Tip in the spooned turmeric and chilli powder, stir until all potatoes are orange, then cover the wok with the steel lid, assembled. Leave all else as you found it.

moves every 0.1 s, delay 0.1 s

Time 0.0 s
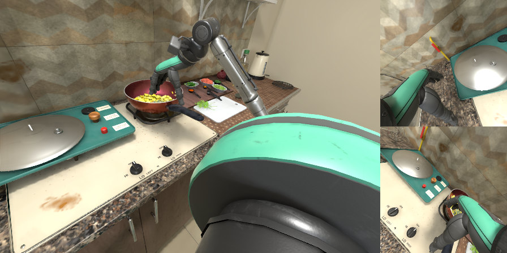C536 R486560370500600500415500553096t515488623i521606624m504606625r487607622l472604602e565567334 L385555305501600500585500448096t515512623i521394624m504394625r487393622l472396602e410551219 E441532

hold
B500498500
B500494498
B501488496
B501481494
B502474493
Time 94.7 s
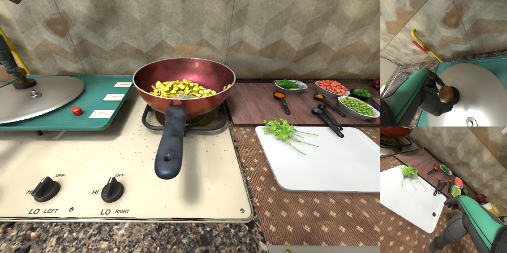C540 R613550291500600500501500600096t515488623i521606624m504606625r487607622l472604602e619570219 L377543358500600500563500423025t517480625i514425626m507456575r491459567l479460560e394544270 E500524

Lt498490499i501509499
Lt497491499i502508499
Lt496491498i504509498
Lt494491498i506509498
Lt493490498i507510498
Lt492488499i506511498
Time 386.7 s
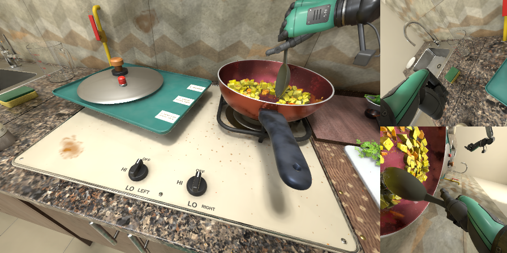C540 R568527387497547588400500497000t562598578i523546556m505544553r487542548l471541549e611526270 L370526352501600498571498430000t521456581i518452624m506456574r490460566l478462560e389527267 E500524

R486498524e477493521
R481498520
R478498517
R474499512
R473499506
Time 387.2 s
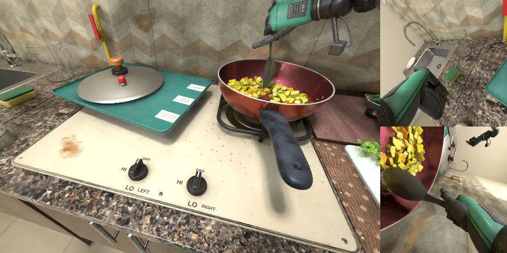C541 R560525398497547588400500497000t562598578i523546556m505544553r487542548l471541549e600523280 L370526352501600498571498430000t521456581i518452624m506456574r490460566l478462560e389527267 E500524

R473500500
R472500494
R474501488e505495496
R477500484
R482500479
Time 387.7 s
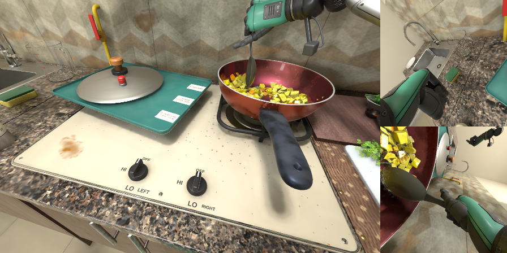C541 R546526398498547588400500497000t562598578i523546556m505544553r487542548l471541549e597522281 L370526352501600498571498430000t521456581i518452624m506456574r490460566l478462560e389527266 E500524

R488503475
R495502473
R502501473
R510500475
R517500480e518501482
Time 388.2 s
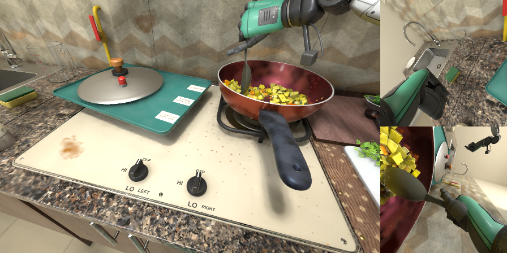C540 R541527386498546589400500497000t562598578i523546556m505544553r487542548l471541549e606521275 L370527352501600498571498430000t521456581i518452624m506456574r490460566l478462560e389527267 E500524

R523500489e514501485
R525500498
R522500509l500501499
R517499515
R508499512
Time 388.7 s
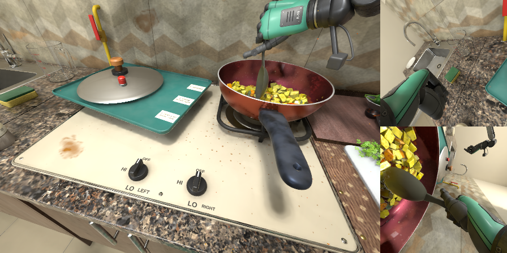C540 R552527382498546589400500497000t562598578i523546556m505544553r487542548l471541548e612523269 L370526352501600498571498430000t521456581i518452624m506456574r490460566l478462560e389527267 E500524

hold
R500499500
hold
hold
hold
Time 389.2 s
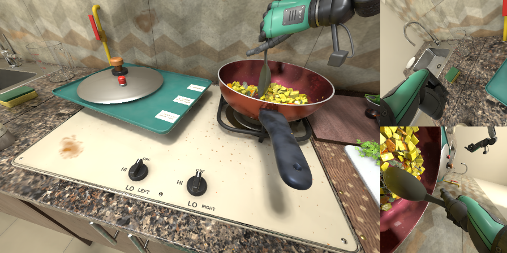C540 R554527385498547588400500497000t562598578i523546556m505544553r487542548l471541548e610523270 L370526352501600498571498430000t521456581i518452624m506456574r490460566l478462560e389527267 E500524

hold
hold
hold
hold
hold
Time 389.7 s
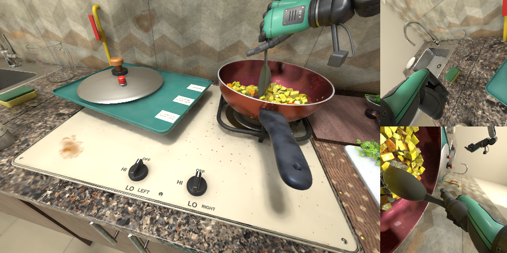C540 R554527385498547588400500497000t562598578i523546556m505544553r487542548l471541548e610523270 L370526352501600498571498430000t521456581i518452624m506456574r490460566l478462560e389527267 E500524

hold
hold
hold
hold
hold
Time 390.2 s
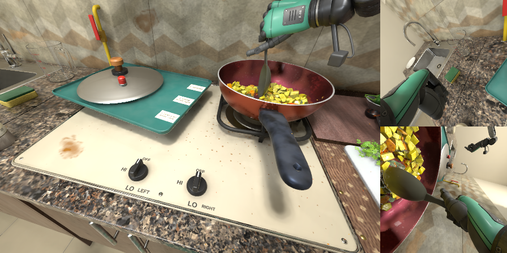C540 R554527385498547588400500497000t562598578i523546556m505544553r487542548l471541548e610523270 L370526352501600498571498430000t521456581i518452624m506456574r490460566l478462560e389527267 E500524

hold
hold
hold
hold
hold
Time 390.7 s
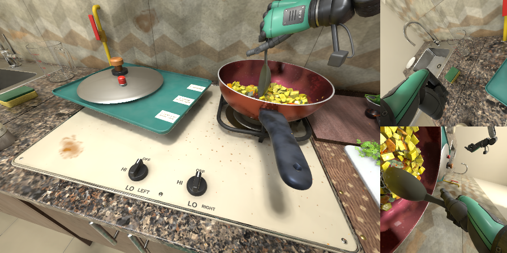C540 R554527385498547588400500497000t562598578i523546556m505544553r487542548l471541548e610523270 L370526352501600498571498430000t521456581i518452624m506456574r490460566l478462560e389527267 E500524

hold
hold
hold
hold
hold
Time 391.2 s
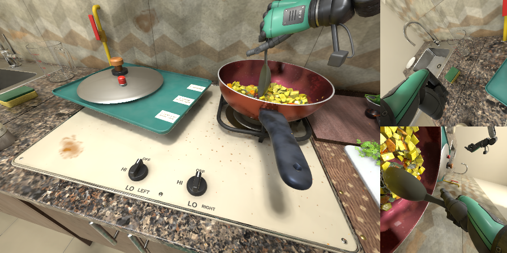C540 R554527385498547588400500497000t562598578i523546556m505544553r487542548l471541548e610523270 L370526352501600498571498430000t521456581i518452624m506456574r490460566l478462560e389527267 E500524

hold
hold
hold
hold
hold
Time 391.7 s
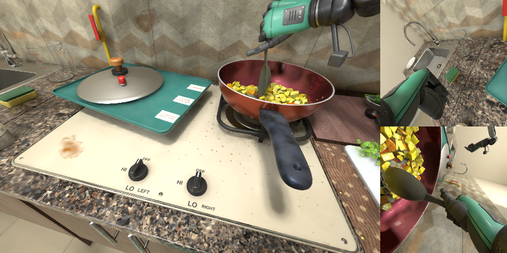C540 R554527385498547588400500497000t562598578i523546556m505544553r487542548l471541548e610523270 L370526352501600498571498430000t521456581i518452624m506456574r490460566l478462560e389527267 E500524

hold
hold
hold
hold
hold
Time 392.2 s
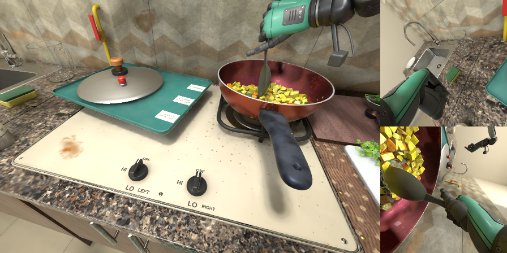C540 R554527385498547588400500497000t562598578i523546556m505544553r487542548l471541548e610523270 L370526352501600498571498430000t521456581i518452624m506456574r490460566l478462560e389527267 E500524

hold
hold
hold
hold
hold
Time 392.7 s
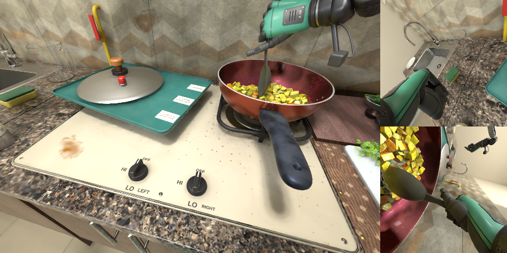C540 R554527385498547588400500497000t562598578i523546556m505544553r487542548l471541548e610523270 L370526352501600498571498430000t521456581i518452624m506456574r490460566l478462560e389527267 E500524

hold
hold
hold
hold
hold
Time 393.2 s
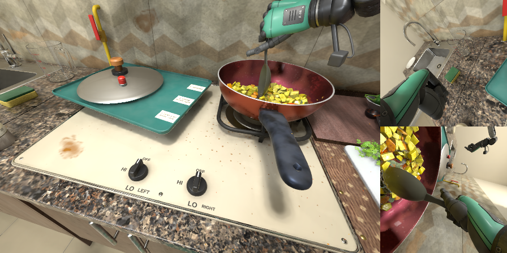C540 R554527385498547588400500497000t562598578i523546556m505544553r487542548l471541548e610523270 L370526352501600498571498430000t521456581i518452624m506456574r490460566l478462560e389527267 E500524

hold
hold
hold
hold
hold
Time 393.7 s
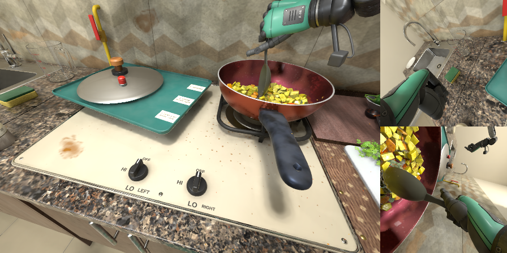C540 R554527385498547588400500497000t562598578i523546556m505544553r487542548l471541548e610523270 L370526352501600498571498430000t521456581i518452624m506456574r490460566l478462560e389527267 E500524

hold
hold
hold
hold
hold
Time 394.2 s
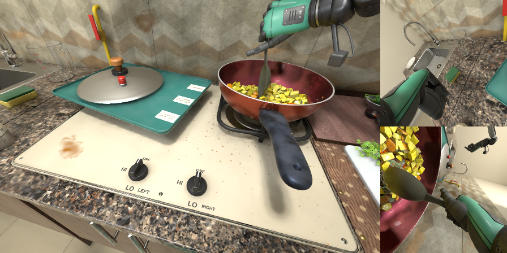C540 R554527385498547588400500497000t562598578i523546556m505544553r487542548l471541548e610523270 L370526352501600498571498430000t521456581i518452624m506456574r490460566l478462560e389527267 E500524

R500492500
R500484500
R500476499
R500474499499500500500
R501473501497503500500e491483505
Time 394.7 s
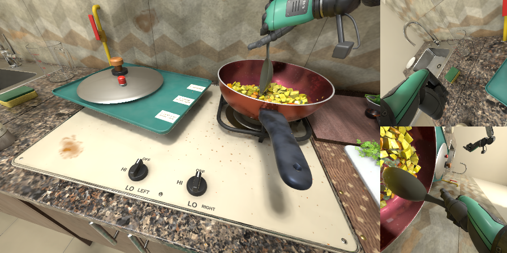C540 R554521385498546589400500497000t562598578i523546556m505544553r487542548l471541548e609521271 L370526352501600498571498430000t521456581i518452624m506456574r490460566l478462560e389527267 E500524

R504474502495506500500e490480504
R508480502493510501500e491482502
R512487502490513502500e491483502
R514491501489515502500
R514491500489516501500
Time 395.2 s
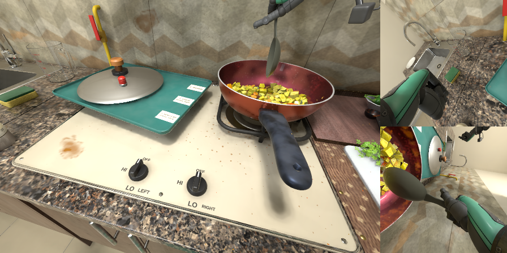C540 R558511386508556583401499510000t562598578i523546556m505544553r487542548l471541548e605513273 L370526352501600498571498430000t521456581i518452624m506456574r490460566l478462560e389527267 E500524

R513493499490515501500
R512493498491513502500
R510495497493510501500
R507496498495507501500
R503498499497503500500
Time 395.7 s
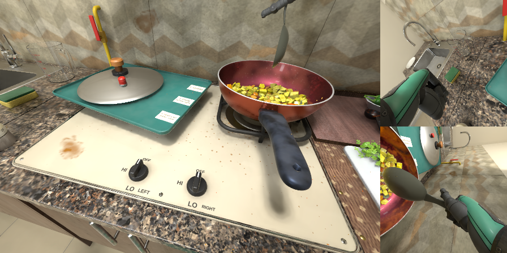C540 R565508385524569568406499534000t562598578i523546556m505544553r487542548l471541548e600506274 L370527352501600498571498430000t521456581i518452624m506456574r490460566l478462560e389527267 E500524

hold
hold
hold
hold
hold
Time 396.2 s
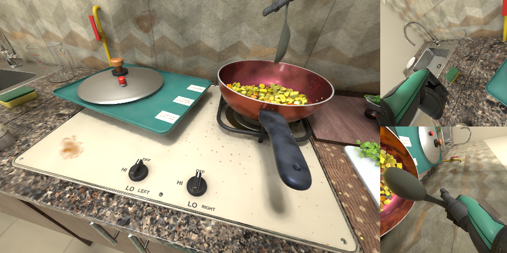C540 R566508385526571566407500536000t562598578i523546556m505544553r487542548l471541548e599506274 L370527352501600498571498430000t521456581i518452624m506456574r490460566l478462560e389527267 E500524

hold
hold
hold
hold
hold
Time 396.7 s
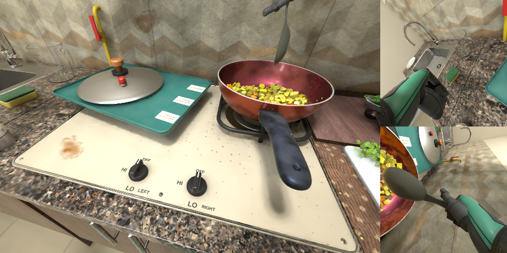C540 R566508385526571566407500536000t562598578i523546556m505544553r487542548l471541548e599506274 L370527352501600498571498430000t521456581i518452624m506456574r490460566l478462560e389527267 E500524

hold
hold
hold
hold
hold
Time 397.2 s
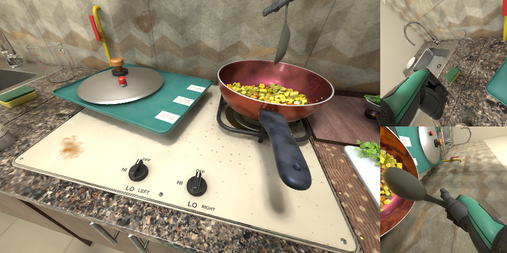C540 R566508385526571566407500536000t562598578i523546556m505544553r487542548l471541548e599506274 L370527352501600498571498430000t521456581i518452624m506456574r490460566l478462560e389527267 E500524

hold
hold
hold
hold
hold
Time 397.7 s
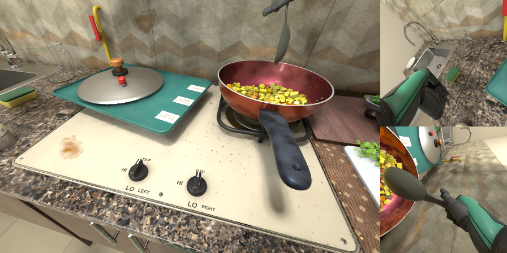C540 R566508385526571566407500536000t562598578i523546556m505544553r487542548l471541548e599506274 L370527352501600498571498430000t521456581i518452624m506456574r490460566l478462560e389527267 E500524

hold
hold
hold
B500499499
B499493494
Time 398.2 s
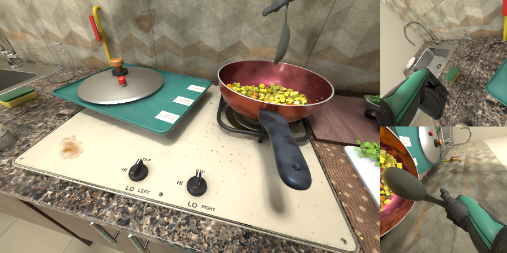C540 R566508385526571566407500536000t562598578i523546556m505544553r487542548l471541548e599506274 L370527352501600498571498430000t521456581i518452624m506456574r490460566l478462560e389527267 E500524

B497481484
B494466473
R508500498 B492455464
B491447458
B490445455
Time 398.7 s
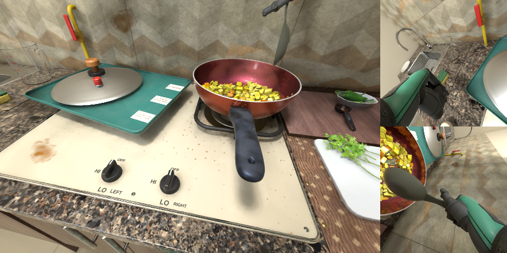C540 R575507379528571565408501540000t562598578i523546556m505544553r487542548l471541548e609505265 L379526354501600498568498427000t521456581i518452625m506456574r490460566l478462560e399526269 E500524

B491446457
B492452461
B493462468
B495474478
B498488490
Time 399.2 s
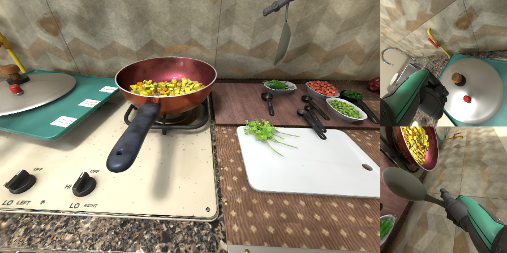C540 R574509377527571565408500538000t562598578i523546556m505544553r487542548l471541548e604506266 L378527349500600498569499428000t521456581i518452624m506456574r490460566l478462560e394528264 E500524

hold
hold
hold
hold
hold
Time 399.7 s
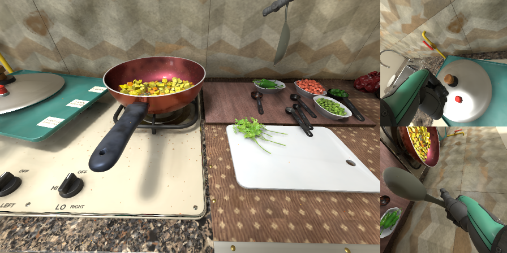C541 R567508383526571566407501537000t562598578i523546556m505544553r487542548l471541548e600506272 L371527352501600498571498429000t521456581i518452625m506456574r490460566l478462560e390528266 E500524

hold
hold
hold
hold
hold
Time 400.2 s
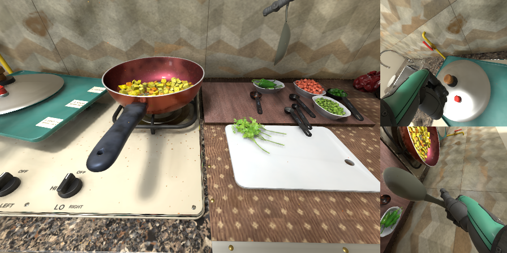C541 R565508381526571566407500536000t562598578i523546556m505544553r487542548l471541548e599506270 L370527349501600498571498429000t521456581i518452625m506456574r490460566l478462560e389527264 E500524

hold
hold
R506502495499502502500
R513505490499505505500
R523509483498509509500
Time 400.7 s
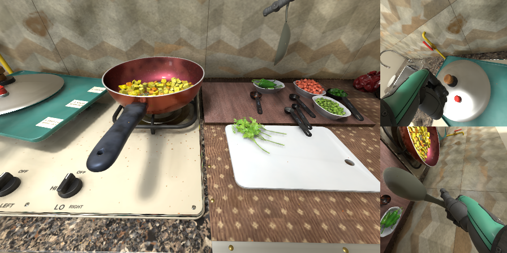C541 R566508380526571565407500537000t562598578i523546556m505544553r487542548l471541548e600506270 L370527349501600498571498429000t521456581i518452624m506456574r490460566l478462560e389527264 E500524

R529513477498511511500
R533516473497513513500
R534518470497514514500
R533520467496514514500
R533521466496514514500
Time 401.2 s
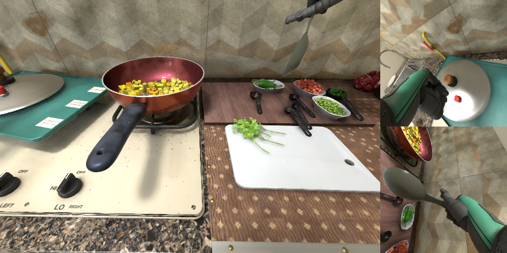C541 R580516368523578558418484555000t562598578i523546556m505544553r487542548l471541548e615513256 L370527349501600498571498429000t521456581i518452624m506456574r490460566l478462560e388527264 E500524

R531522465496514514500
R530523465497514514500
R529523465497513514500
R530523465497513514500
R530524466498512514500
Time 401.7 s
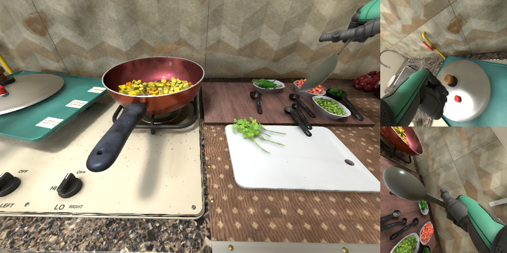C541 R596528350516586548441469574000t562598578i523546556m505544553r487542548l471541548e626525236 L370527349501600498571498429000t521456581i518452625m506456574r490460566l478462560e389527264 E500524

R531525468499512513500
R532525470500512513500
R533524472500511513500e499524462 Le500500500
R535524476501510513500e497523465
R537524479503509512500e494523467
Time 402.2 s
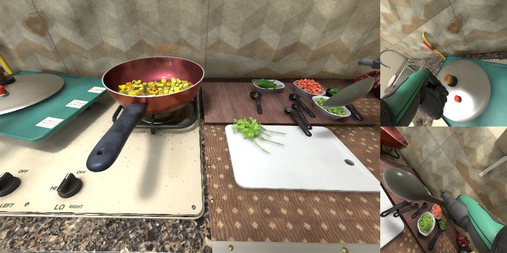C541 R612541334504589546467458585000t562598578i523546556m505544553r487542548l471541548e629537214 L370527349501600498571498429000t521456581i518452625m506456574r490460566l478462560e389527264 E500524

R540524483504508512500
R541522485505508511500
R541523487505508511500
R540523488505508511500
R539523491505507510500e494516491
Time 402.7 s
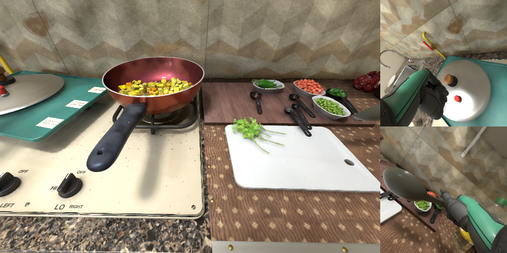C541 R632554325493585552490447584000t562598578i523546556m505544553r487542548l471541548e626546200 L370527349501600498571498429000t521456581i518452625m506456574r490460566l478462560e388527264 E500524

R537522495504506507500e496515498
R533519502503504505500
R529517508
R522512510
R516508507
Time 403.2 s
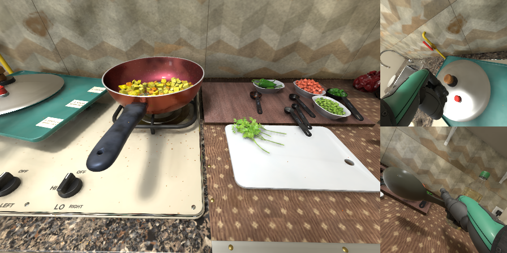C541 R650564324488580558504442581000t562598578i523546556m505544553r487542548l471541548e625552201 L370527349501600498571498429000t521456581i518452625m506456574r490460566l478462560e388527264 E500524

R509504503
R503501501500501500500
hold
hold
hold
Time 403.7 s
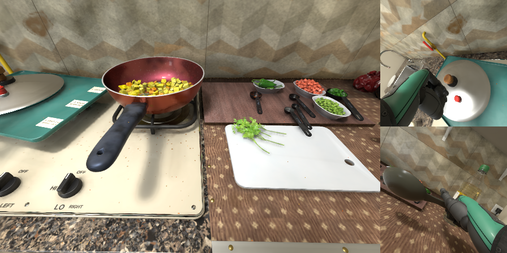C541 R654567326488580558505442581000t562598578i523546556m505544553r487542548l471541548e626551204 L370527349501600498571498429000t521456581i518452625m506456574r490460566l478462560e388527264 E500524

hold
hold
hold
hold
hold
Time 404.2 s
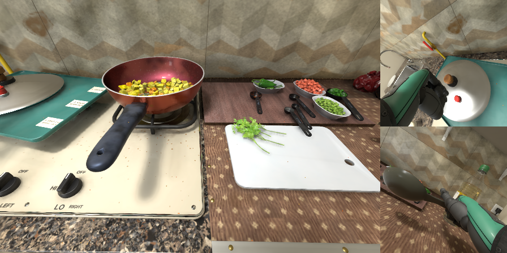C541 R654567326488580558505442581000t562598578i523546556m505544553r487542548l471541548e626551204 L370527349501600498571498429000t521456581i518452625m506456574r490460566l478462560e388527264 E500524

hold
hold
hold
hold
hold
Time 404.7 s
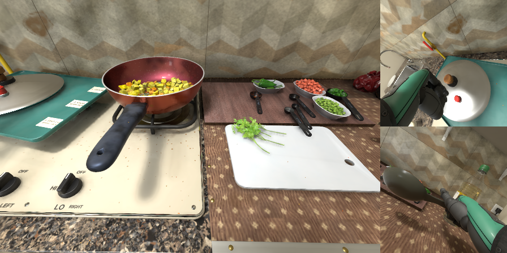C541 R654567326488580558505442581000t562598578i523546556m505544553r487542548l471541548e626551204 L370527349501600498571498429000t521456581i518452625m506456574r490460566l478462560e388527264 E500524

R500506500
R501513499
R501518499
R501519499e500501500
R501518499e500499499
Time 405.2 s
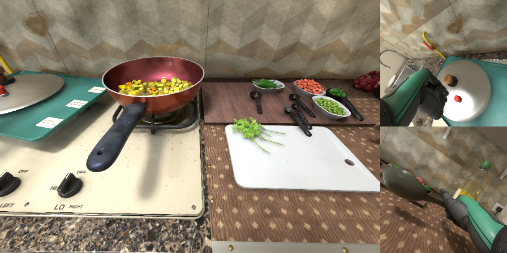C541 R654571326488580558505442581000t562598578i523546556m505544553r487542548l471541548e625552203 L370527349501600498571498429000t521456581i518452625m506456574r490460566l478462560e389527264 E500524

R501515499e499502499
R500509499
hold
hold
hold
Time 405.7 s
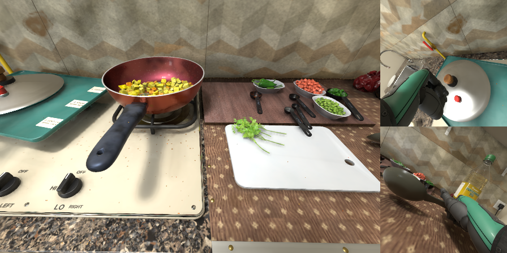C541 R655578326488580558505442581000t562598578i523546556m505544553r487542548l471541548e625553203 L370527349501600498571498429000t521456581i518452625m506456574r490460566l478462560e388527264 E500524

R500499500
hold
R500500500
R500501500
R500502500
